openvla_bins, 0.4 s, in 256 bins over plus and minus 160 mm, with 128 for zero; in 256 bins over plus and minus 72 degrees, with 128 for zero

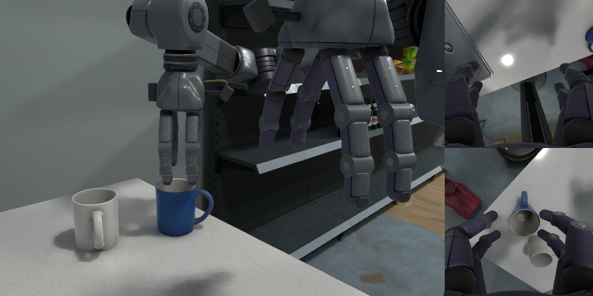R -76 35 698, -2 96 28, 3 28 -96, 79, tips 22 -49 176, 22 49 176, -22 49 176, -22 -49 176. L 105 9 397, -3 96 27, -32 -26 91, 151, tips 22 88 176, 22 -88 176, -22 -88 176, -22 88 176. Camera 347, 3 -96 -27

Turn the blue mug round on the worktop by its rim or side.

121 140 122 128 129 128 133 128 128 128 128 128 128 128 128 128 128 128 128 128 128 128 128 128 128 255 128 128 128 128 128 128 128 128 128 128 128 128
